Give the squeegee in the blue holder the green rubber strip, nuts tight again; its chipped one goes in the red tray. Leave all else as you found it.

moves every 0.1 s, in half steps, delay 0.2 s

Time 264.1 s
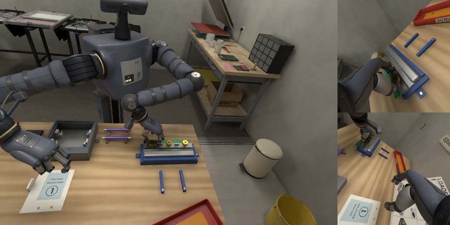C537 R431615323501600500600499493063t515508625i524586625m506586625r490540566l478539560e352597369 L502648383499600501403499526021t516471624i523435625m506435624r490459562l479461556e546590430

L501502499499608499500l500500498e568492567
L500502500499610499500t499490497r500499497l500500498
L501502499499610501500
L503502500499610501500r500499498l500499498e555464576
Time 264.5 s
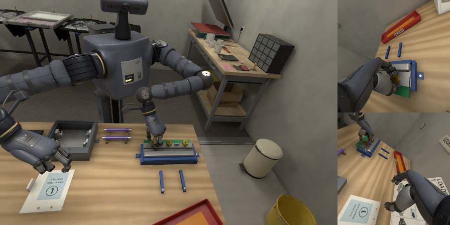C537 R432615323501600500600499493063t515508625i524586625m506586625r490540566l478539560e352597369 L502648383500600501450499587020t515471624i524436625m506436624r490459559l479460553e560589443

L501500501499606501500
L500502500499596501500r499499498
L500502500499586501500
L500500500499578501500
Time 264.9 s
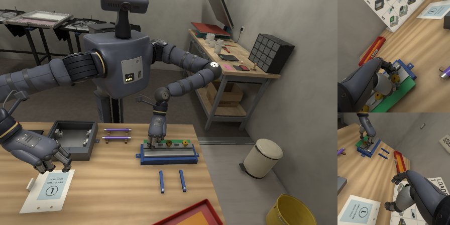C537 R432615323500600500600500493063t515508625i524586625m506586625r490540566l478539560e352596370 L502648384500600501523499597020t515471624i524435625m506436625r490458557l479459551e569582456

L501500499499568501500
L501500499499564501500
L500500497500564500500t500494499i499504499m501502500r500499500l500499500e501544499
L499500499500572500500t500493499e499592499
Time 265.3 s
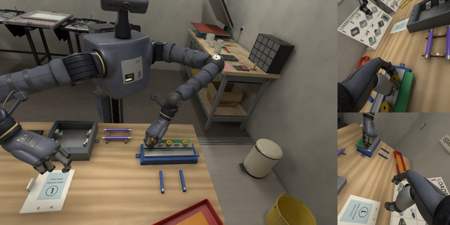C537 R432615323500600500600500493063t515508625i524586625m506586625r490540566l478539560e352596370 L502648384500600500568500573020t515471624i524435625m506436625r490458556l478459551e570575457

L500500500500580503500t500492498e484612485
L500502500500590503500t500490498i499505499m500503499
L499502501500600500500t500492498
L499502501499608499500t500491498
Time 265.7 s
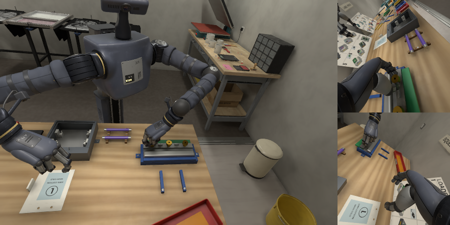C537 R432615323500600500600500493063t515508625i524586625m506586625r490540566l478539560e352597369 L502648383499600500597501525020t515471624i523435625m507435625r490457556l478458551e567593453

L499502501500610500500t500493498m500503499
L499502501500610500500t500491498e431490418
L499502501499610499500
L499502501499608499500
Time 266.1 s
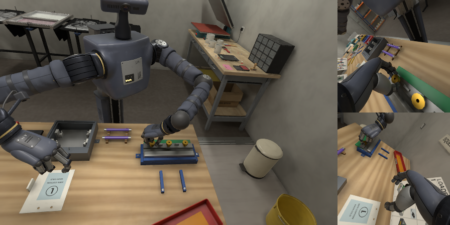C537 R432615323500600500600500493063t515508625i524586625m506586625r490540566l478539560e352597369 L502648383499600500591501458020t515471624i523435625m507436625r490457556l478458551e558596442

L499502501499608499500e432480441
L500502500500610497500
L501502501500610497500e447470460
L501500501499586499500
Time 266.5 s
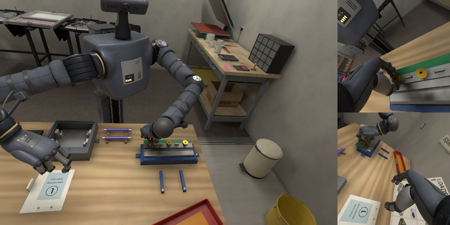C537 R432615323500600500600500493063t515508625i524586625m506586625r490540566l478539560e352597369 L502648383498600500534501406020t516471624i523435625m506437625r490457556l478458551e544593428

L500500500499544499500t495491497
hold
L499502501
Lt493491498
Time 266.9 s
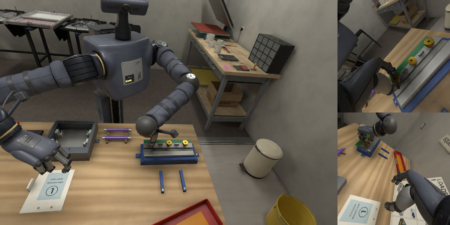C537 R432615323500600500600500493063t515508625i524586625m506586625r490540566l478539560e353598369 L502648383499600501486500401019t519470624i523436625m507436625r490457556l478458551e537588423

L499502501499522499500
L499502501499558499500t492491497
L497502500500566500500e489478495
Re499494501 L496502502500538500500
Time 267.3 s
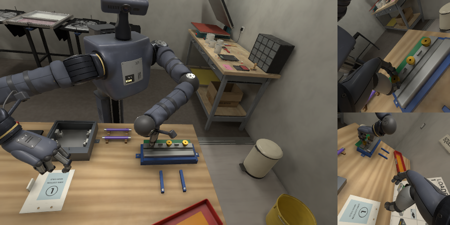C537 R432615323500600500600500493063t515508625i524586625m506586625r490540566l478539560e353597369 L502648383500600500468500405019t519471624i523436625m506436625r490457556l478458551e535587422

hold
hold
L499500501
L499502501500500500500
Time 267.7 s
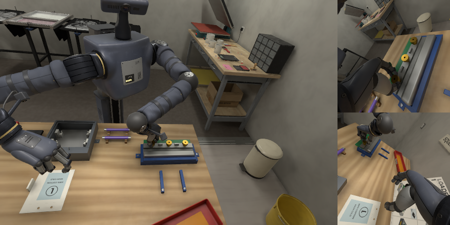C537 R432615323500600500600500493063t515508625i524586625m506586625r490540566l478539560e352597369 L502648383500600501453501412020t518470624i523436625m507435625r490457556l478458551e534586421

hold
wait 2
Lt496495498i500502499m500502499
L497500503497500500500t499499500i500501500m500501500
L497498503t500501500i500499500m500499500
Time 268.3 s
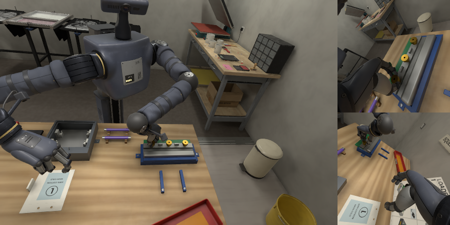C537 R432615323500600500600500493063t515508625i524586625m506586625r490540566l478539560e352597369 L502648383499600501453501412020t518471624i523436625m506435625r490457556l478458551e534586421

L499496501499492499500t499502500i500497500m500497500
L499496501499454499500t499503500i500496500m500496500e506502503
L500500500499414499500t499504500i500495500m500495500r500501501l500501501
L503502500500392500500t498504500r500502504l500500503e535524524
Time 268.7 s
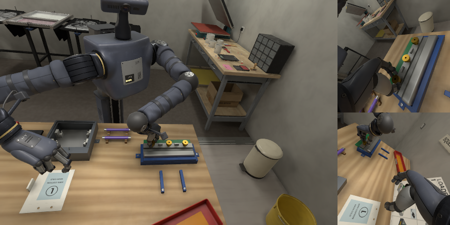C537 R431615323500600500600500493063t515508625i524586625m506586625r490540566l478539560e352597369 L502647383500600501466500406026t518474624i523433625m507432625r490457556l478458551e535586422

L504502501500386500500l501502505
L503502500500386500500i500499500r500503504l500501503e558520541
L501502501500386500500t499501500r500501505l501502504
L501500501500386500500l501501504e575516566
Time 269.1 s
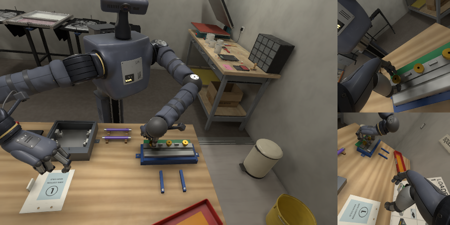C537 R432615323500600500600500493063t515508625i524586625m506586625r490540566l478539560e352597369 L502647383500600500544500410033t516477624i523429625m507429625r490460561l478460555e544591428

L501500501499386501500r500499503l501501503
L501502501499388501500r500500502l500500502e574506581
L500502503499394501500t499496500i500504500m500504500l500500501
L499504501500434500500t499489500i500511500m500512500r500500501
